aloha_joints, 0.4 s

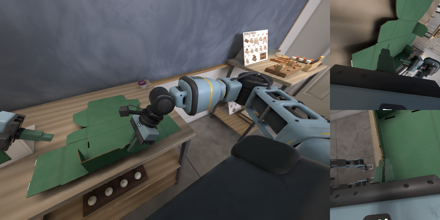R joints 111 43 -89 120 96 -52 -17, 424 -34 61, 0 63 -77, 100 0 0, 3. L joints 107 43 -76 68 126 -84 23, 589 211 91, -14 -71 -69, 5 -70 71, 0. Torso joints 404. Base. Camera 186 -41 430, 64 -37 -68, -50 -87 0
[1.872, 0.747, -1.318, 1.189, 2.192, -1.463, 0.404, 0.00, 1.944, 0.753, -1.552, 2.095, 1.675, -0.903, -0.300, 0.02, 0.404, 0.000, 0.000, 0.000]

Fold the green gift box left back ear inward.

[1.830, 0.672, -1.354, 1.018, 2.208, -1.435, 0.342, 0.00, 1.882, 0.836, -1.490, 2.110, 1.771, -0.825, -0.419, 0.00, 0.404, 0.000, 0.000, 0.000]
